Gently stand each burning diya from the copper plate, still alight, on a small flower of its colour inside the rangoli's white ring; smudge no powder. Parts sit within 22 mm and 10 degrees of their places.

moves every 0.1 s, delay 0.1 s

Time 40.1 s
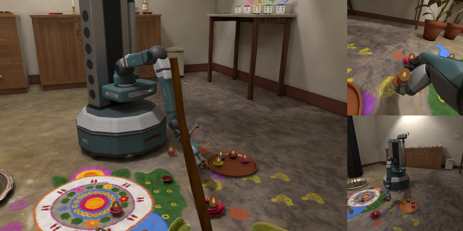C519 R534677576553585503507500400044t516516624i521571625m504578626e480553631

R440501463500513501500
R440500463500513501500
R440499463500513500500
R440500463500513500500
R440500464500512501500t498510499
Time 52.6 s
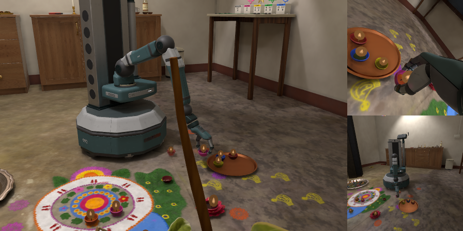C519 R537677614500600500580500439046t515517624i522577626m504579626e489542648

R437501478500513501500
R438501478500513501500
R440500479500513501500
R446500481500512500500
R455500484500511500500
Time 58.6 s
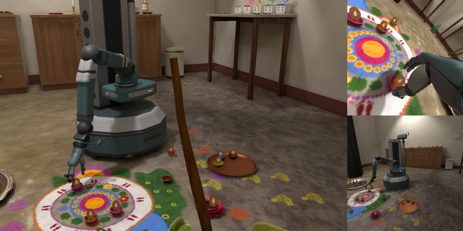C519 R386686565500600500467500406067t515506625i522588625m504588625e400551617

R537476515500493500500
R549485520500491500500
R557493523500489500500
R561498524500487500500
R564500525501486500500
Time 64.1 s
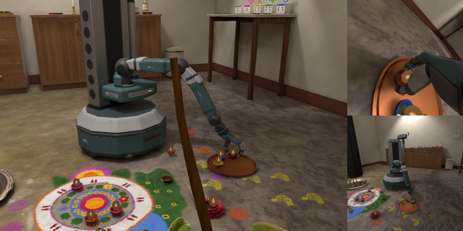C519 R586698648500600500596500471047t515516624i521578625m504579625e509574668

R500492500i500492499m501494499
R501483500m500495499
R501474500
R496469498500500501500
R492467494500501501500
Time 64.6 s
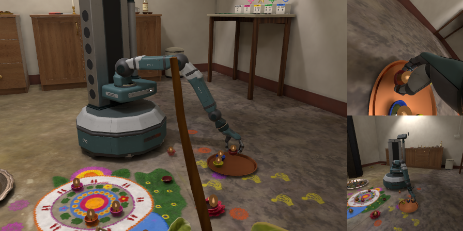C519 R586690648500600500596500471046t515515624i522576625m504578625e508568668

R485470489500503500500
R477476484500504500500
R468484477500506501500
R461491472500508501500
R457496468500509500500
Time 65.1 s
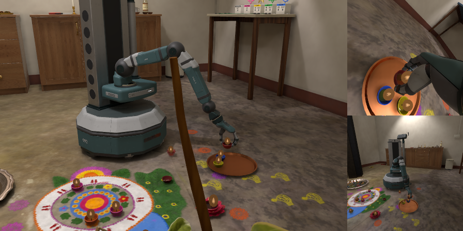C519 R576678641500600500594500465046t515515625i521576625m504578625e503551665

R455499467500509500500
R455500467500509501500
R455500467500509501500
R454500467500510501500
R454500467500511500500
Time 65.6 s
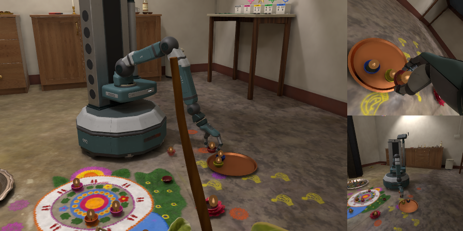C519 R551677623500600500585500448046t515515625i521576625m504578625e494544654

R454500466500511500500t501511498i499494499m500496499
R455500466500511500500
R455500466500511501500
R454500467500511501500
R454500467500511500500
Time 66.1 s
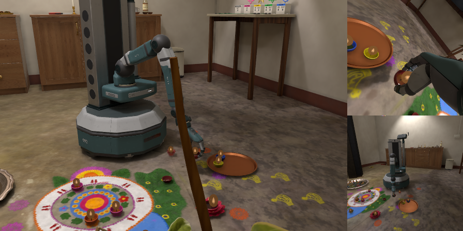C519 R527677605500600500573500431046t516516624i521577625m504578625e484541642

R454500466499512500500
R454500467500512500500
R453500466500512500500
R453500466500512501500
R453500467500512501500
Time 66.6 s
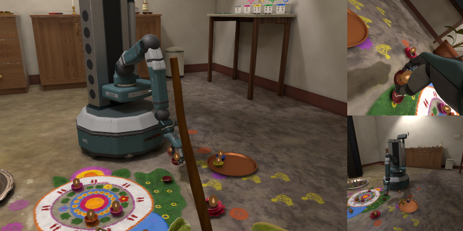C519 R503677588500600500555500417046t516516624i521577625m504578625e471540632

R453499467499512500500
R453499467499512500500
R453500467500512500500
R454500468500511501500
R453500468500511501500
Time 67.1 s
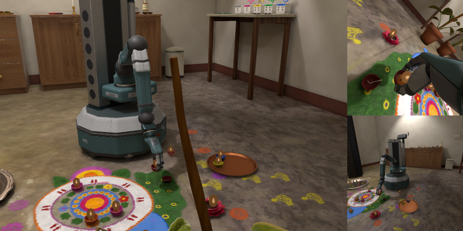C519 R479677571500600500536500407046t516516624i521577625m504578625e456540623

R453500468500511500500
R454501468499511500500
R456501470499509500500
R461506473500508501500
R465512476500507500500
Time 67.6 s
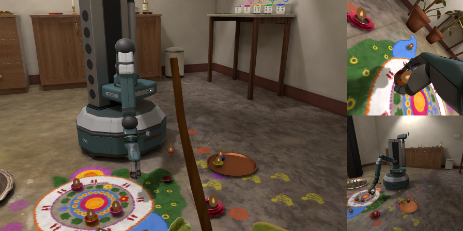C519 R456677554500600500517500402046t516516624i521577625m504578625e442543617

R471518481500506500500
R478523486499504500500
R487526492499502500500
R494526496
R497523499
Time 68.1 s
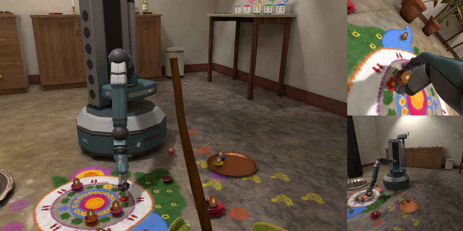C519 R445689546500600500509500400046t516516624i521577625m504578625e435555612

R498520500500500500500
R499517500
R500513500
R500508500t499511499
R500505500t499509499i500495499m500497499
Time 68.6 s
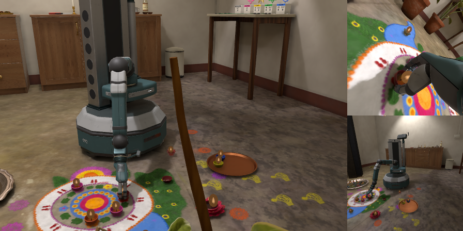C519 R444698546500600500509500400046t516516624i521577625m504578625e435564610

R500503500t500504500i500498500m500499500
Rt501499500i500501500m500501500
Rt501497500i500503500m500503500
Rt500496500i500505500m500505500
Rt500493500i500508500m500507500
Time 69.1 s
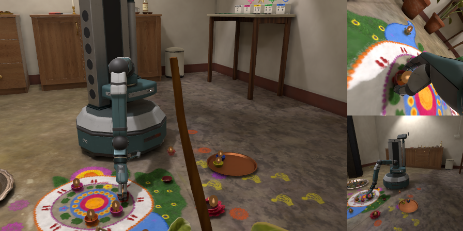C519 R444699546500600500509500400051t516513624i521579625m503580625e435566609

Rt500495500i500506500
Rt500497500
Rm501501500
hold
hold
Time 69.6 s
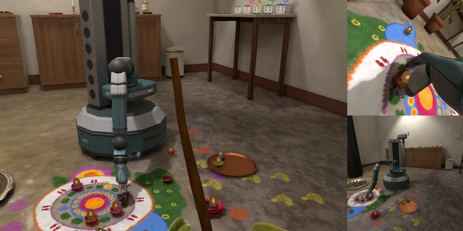C519 R444699546500600500509500400062t515508624i521585625m504586625e435566609

R500493500
R500484500500501499500t500497500i500503500m500503500
R500471500
R502463502500499500500
R510462506500498500500
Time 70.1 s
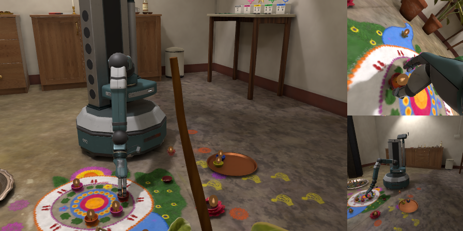C519 R444693546500600500508500400066t515506624i521587625m504588625e435560611

R519467512500496500500
R531475520500493500500
R542484526500491500500
R550492531500489500500
R554497534501488500500
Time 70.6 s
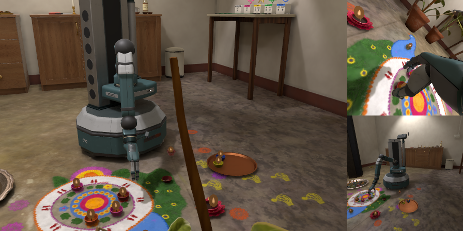C519 R459677556500600499520499402068t515505624i521588625m504588625e441544617

R556500536501487500500
R557500536500486500500
R558500536500486500500
R558501536501486500500
R558501536501486499500
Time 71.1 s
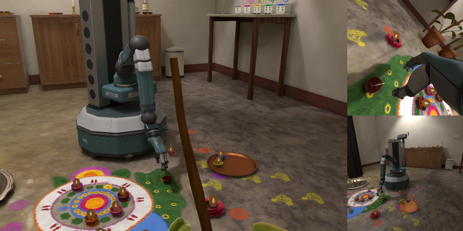C519 R488676575500600500544500410068t515505624i521588625m504588625e458540624

R558500536500486499500
R558500537500486499500
R557500537500486500500
R557500537500486500500
R557500537500487500500
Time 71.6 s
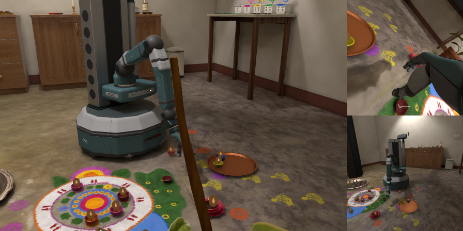C519 R518676594500600499566500425068t515505624i521588625m504588625e475541634

R557500537501487499500
R556500536500488499500
R553500534500488500500
R548501532500490500500
R541502528500492499500
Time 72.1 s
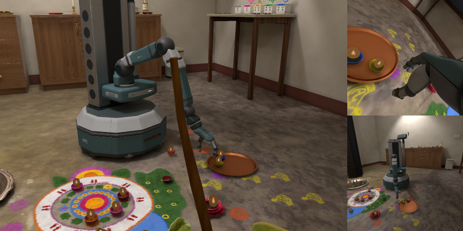C519 R546677612500600500582500442068t515505624i521588625m504588625e489544647

R535504523500493499500
R527507518500495500500
R520508514500496500500
R511508509
R506506504
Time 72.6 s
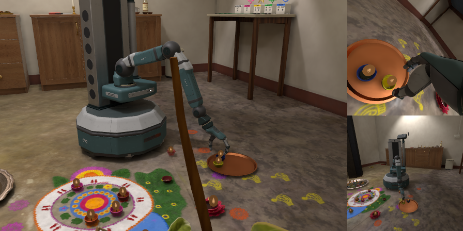C519 R561680622500600500587500451068t515505624i521588625m504588625e497550654

R502504501
R501502501500500500500
R500500500
hold
hold
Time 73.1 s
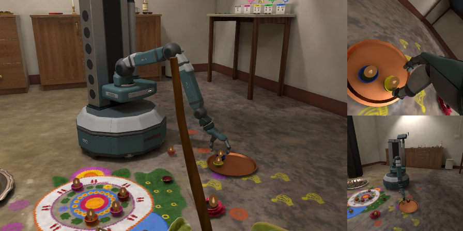C519 R562681623500600500587500451068t515505624i521588625m504588625e498552654

hold
R500505501
R499511502
R499519502
R499524502
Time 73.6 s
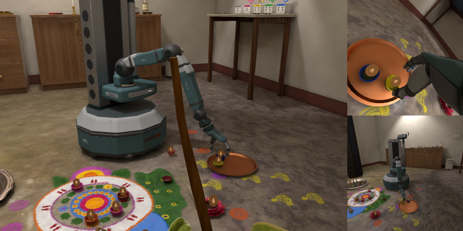C519 R562684623500600500587500451068t515505624i521588625m504588625e498553654

R500525501
R500522500
R500517500
R500514500t500507500i500493500m500494500
R500509500t500513500i500487500m500488500
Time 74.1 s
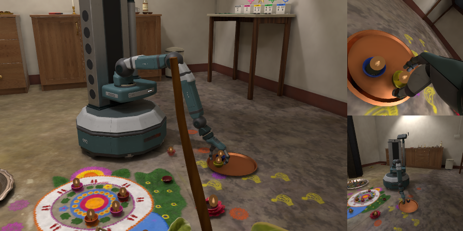C519 R562696623500600500587500451068t515505624i521588625m504588625e501564653

R500505500t500513500i500487500m500488500
R500502500t500501500i500499500m499500500
Rt500503500i500499500m500501500
Rt500508499i500497499m500500499
Rt500511499i500493499m500496499
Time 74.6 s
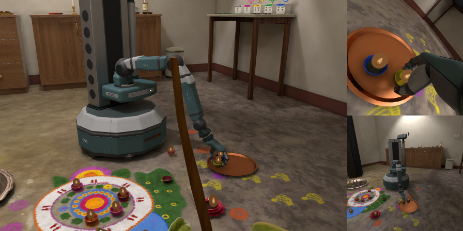C519 R562698623500600500587500451051t515514624i521579625m504581625e501566652

hold
Rt501510499i499492500m500496500
R500496500499499500500m500496500
R500491500
R500482500
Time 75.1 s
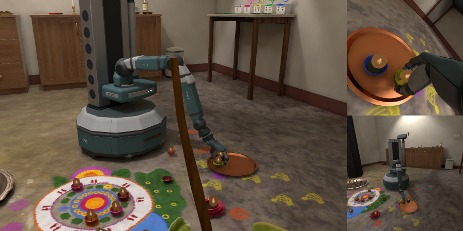C519 R562697623500600499588500452048t515516624i521578626m504579625e501566652

R500474500
R496468498500501500500
R490467497
R482471494500503501500
R473477490501505500500
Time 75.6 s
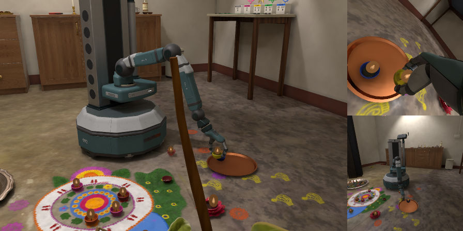C519 R559682622500600499587499451047t515516624i521578626m504579625e498553653

R463485486501507500500
R455491483500508500500
R450496482500508501500
R448499481500509501500
R447500480500510500500
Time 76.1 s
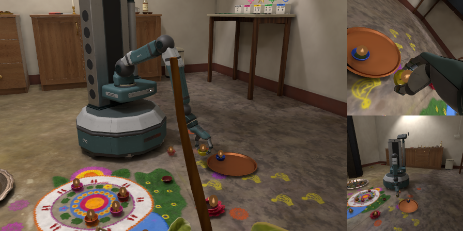C519 R537676614500600500580500439047t515516624i521578626m504579625e489541648

R447500481500511500500
R448500480500511500500
R448500480500511501500
R447500480500512501500
R446500480500513501500
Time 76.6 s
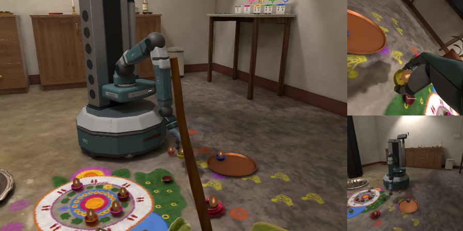C519 R512676606500600500567499426047t515516624i521578626m504579625e477538638

R446500480500513500500
R447500480500513500500
R447500480500513501500
R446500480500513501500
R446500480500514500500
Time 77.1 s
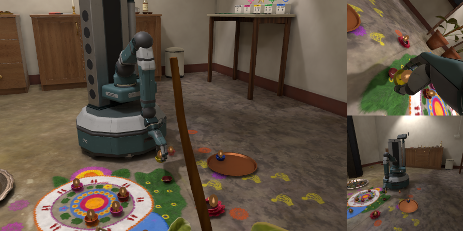C519 R481676594500600500545500411047t515516624i521578626m504579625e462536628

R446500480500514500500
R446500480500514501500
R446500481500514501500
R446500481499514500500
R446500481499514500500
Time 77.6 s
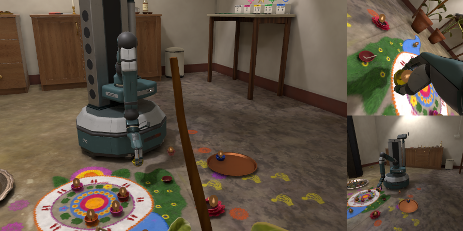C519 R454676584500600500520500402047t515516624i521578626m504579625e444536622

R447501482500513501500
R450502483500512501500
R455506484500510501500
R460512486500509501500
R468519490500507500500
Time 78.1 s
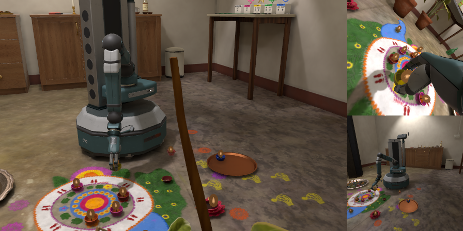C519 R429678575500600500498500400047t515516624i521578626m504579625e427538619

R477524492500505500500
R486527495500503500500
R493526498
R497523500t500510499
R499520500
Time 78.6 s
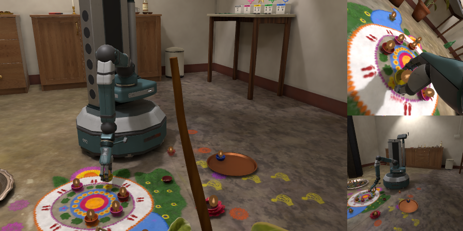C519 R420692572500600500491500400047t515516624i521578626m504579625e420550613

R499516500499500500500
R500512500
R500508500
R500505500t500508499i500494499
Rt500503500i500498500m500499500
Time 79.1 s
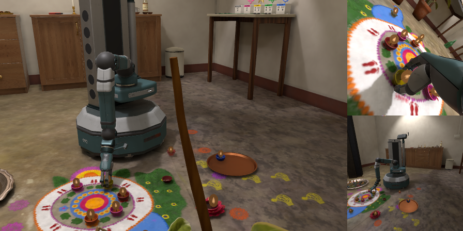C519 R420699572500600500491499400047t515516624i521578626m504579625e420558611

R500501500t500499500i500501500m500501500
Rt500497500i500503500m500503500
Rt500495500i500505500m500505500
Rt500493500i500507500m500507500
Rt500495500i500505500m500504500
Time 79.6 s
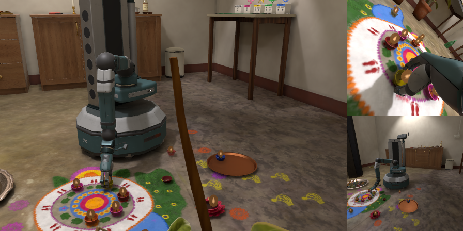C519 R420699572500600499491499400055t515512624i521582626m504583625e420559611

hold
hold
Rt501500500
hold
hold
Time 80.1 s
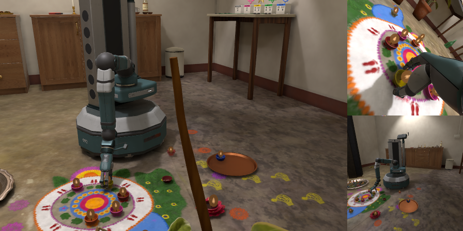C519 R420699572500600499491499400062t515508624i521585626m504586625e420559611

R500493500
R500483500501500500500t500497500i500503500m500503500
R501470501
R504461502500499500500
R513461506500497500500t500499500
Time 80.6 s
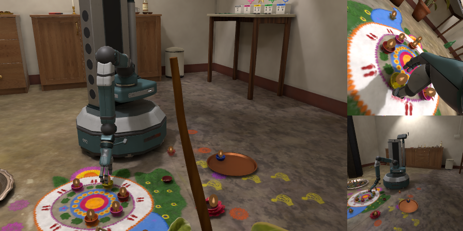C519 R420692572500600500491500400066t515506624i521587626m504588625e420552613

R523468511501494500500
R537477517501491500500
R549486523500488500500
R557494527500486500500
R561498528500484500500
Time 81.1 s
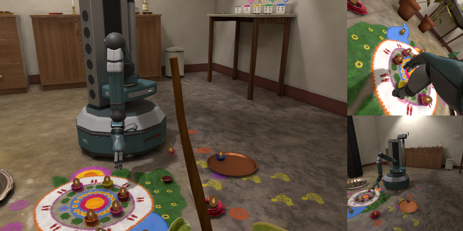C519 R435677580499600500504500400068t515505624i521588626m504589625e430537619

R563500530500483500500
R564500530500483499500
R565501530500482499500
R565501530501482500500
R565501531501482500500
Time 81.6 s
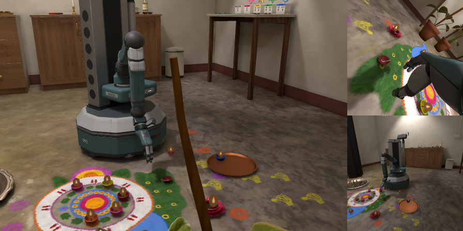C519 R470676597499600500538500408068t515505624i521588626m504589625e452536624

R565500531500482499500
R565500531500482499500
R565500531500482499500
R565501531500483499500
R565501532501484500500
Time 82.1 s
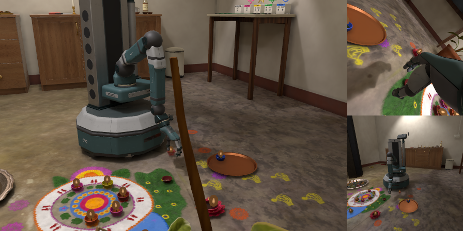C519 R500676611499600499564500423068t515505624i521588626m504589625e474536637

R565500532501484500500
R565500532500485499500
R564500532500486499500
R563500532500487499500
R560500530500488499500
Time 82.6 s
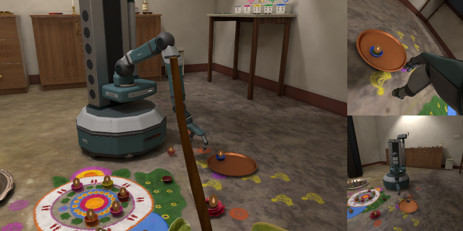C519 R536676628499600500585500447068t515505624i521588626m504589625e489538652

R555501528500490500500
R548502524500492500500
R540504521500493499500
R532506516500495499500
R523509512500497499500
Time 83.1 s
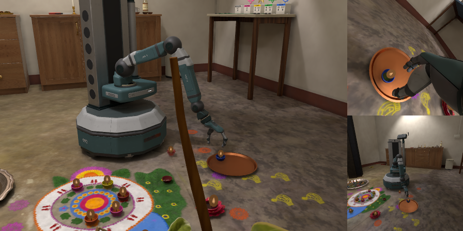C519 R561678641499600500592500462068t515505624i521588626m504589625e499544662

R514509508500498499500
R506507504
R502504502
R501501501500500500500
R500500500
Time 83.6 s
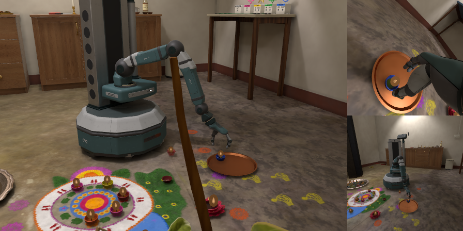C519 R567681643500600500593500464068t515505624i521588626m504589625e502550664

hold
R500501500
R501505500
R501510500
R501519500
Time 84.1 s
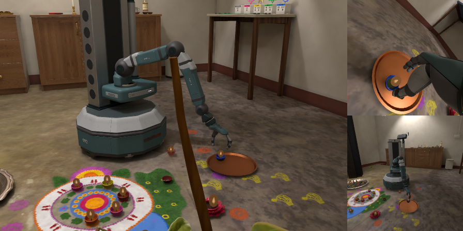C519 R567682643500600500593500464068t515505624i521588626m504589625e502550664

R501525500
R501525500
R500522500
R500518500
R500514500t500506500i500495500m501494500
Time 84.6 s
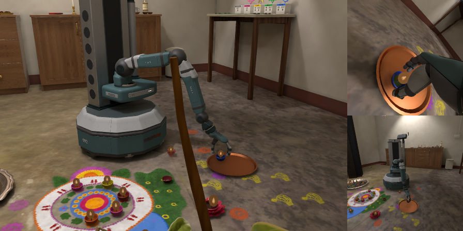C519 R567695643500600500593500464068t515505624i521588626m504589625e505561663

R500509500t500512500i500489500m501488500
R500505500t500512500m500488500
R500502500t500510500i500490500m500493500
Rt500502500i500499500m500499500
Rt500506499i500498499m500499499
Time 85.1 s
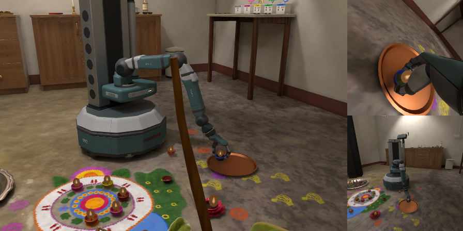C519 R567698643500600500593500464048t515515625i521578626m504578626e506565663

Rt501509499i500496499m500498499
hold
Rt500510498i500493499m500494499
R500498500
R500495500
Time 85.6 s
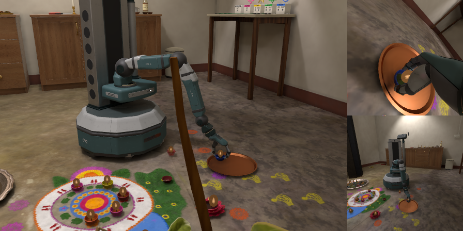C519 R567698643500600500593500464047t515516624i521578625m504578625e506565663

R500488500t500510499
R500479500
R499472499
R495468497500501500500
R489469493500502500500
